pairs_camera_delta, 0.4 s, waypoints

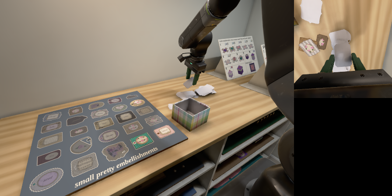R 245 -100 780, 2 73 68, -39 -62 68, 50. Base. Camera 403, -1 -87 -49

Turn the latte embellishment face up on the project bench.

position x=-69 y=-1 z=-1 rotation rx=+8.4 ry=+8.4 rz=-25.2 grip=-2
